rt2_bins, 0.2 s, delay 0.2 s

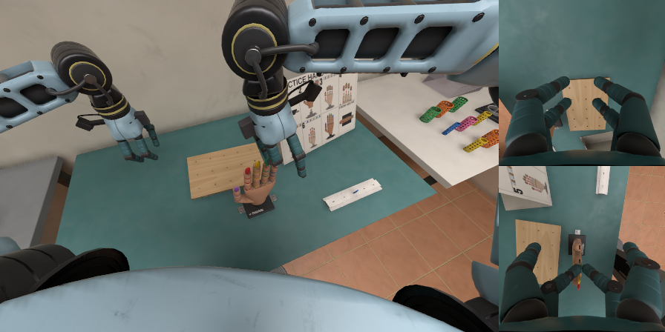R 350 -27 281, 6 -22 -97, -86 -51 6, 112, tips 19 -66 131, 19 66 131, -19 7 131, -19 -7 130. L 389 323 199, 0 0 -100, 95 31 0, 33, tips 19 24 131, 19 -25 131, -19 -24 131, -19 24 131. Base. Camera 123 9 566, 55 6 -83, 10 -99 0

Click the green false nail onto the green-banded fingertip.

0 128 127 126 128 128 128 0 128 128 128 128 128 128 128 128 128 128 128 128 128 128 128 128 128 128 181 128 128 128 128 128 128 128 128 128 128 128 128 128 128 128
